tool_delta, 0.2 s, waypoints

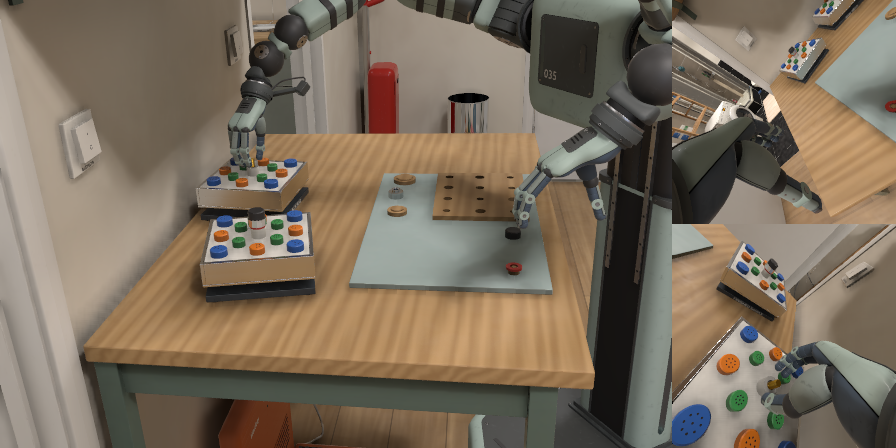R -190 459 1383, 0 100 -1, -49 -1 -87, 32, tips 13 17 104, 20 61 105, 6 62 105, -8 34 55. L 263 381 859, -1 100 0, 100 0 -4, 81, tips 13 10 103, 18 -89 104, 3 -89 105, -11 -90 102. Base. Camera 563, -2 40 91, 100 5 0

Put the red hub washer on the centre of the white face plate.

R520503488500500498501t500500500i500501500m500500500r500500501 L500500500500500500500
